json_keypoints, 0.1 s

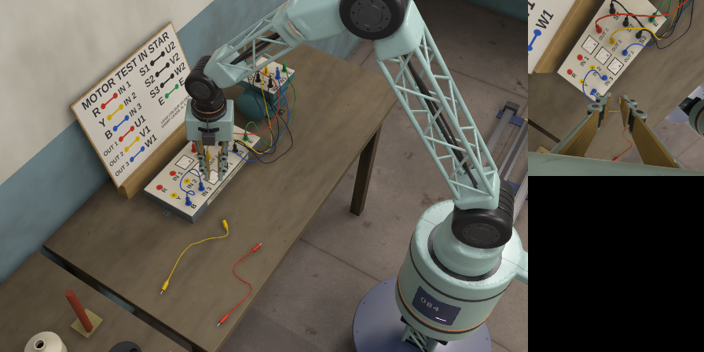R 239 -684 980, 4 0 -100, -54 84 -2, 24. Base. Camera 1029 17 2281, -51 -35 -78, -55 83 -1
{"arm": {"points": [234.2, -684.0, 1099.7, 250.4, -702.9, 980.3, 226.7, -665.5, 979.3]}, "base": [0.0, 0.0, 0.000]}

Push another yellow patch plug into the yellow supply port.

{"arm": {"points": [271.5, -645.7, 1096.8, 269.9, -676.4, 978.7, 243.2, -641.1, 978.2]}, "base": [-0.1, 0.0, 0.000]}
